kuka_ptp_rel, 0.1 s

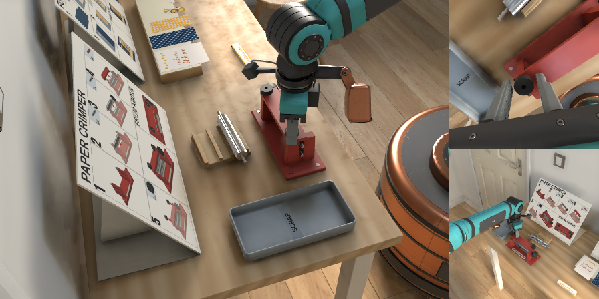R joints 0 5 100 0 74 -148, 704 -5 102, 1 -1 -100, -54 -84 0, 37. Camera 1067 576 765, -24 -65 -72, -91 42 -7

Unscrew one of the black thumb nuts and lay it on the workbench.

PTP_REL {A1 -0.02, A2 0.00, A3 -0.05, A4 -0.02, A5 0.16, A6 11.46}
